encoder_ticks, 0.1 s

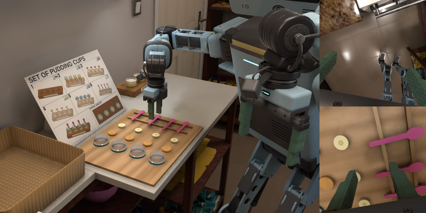R joints 94 75 -83 132 82 -87 116, 347 -330 943, 0 -1 -100, -86 -51 1, 51. L joints -15 140 40 80 129 -92 22, 507 362 1225, 0 0 -100, 0 -100 0, 110. Torso joints 462. Base. Camera 970 736 1560, -47 -77 -43, -86 51 2
3119,2907,1101,3547,2977,1057,3363,51,1877,3637,2505,2955,3517,1006,2295,110,462,0,0,2048

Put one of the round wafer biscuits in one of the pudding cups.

3112,2791,1108,3538,2961,1033,3465,51,1877,3636,2505,2955,3518,1006,2295,110,462,0,0,2048
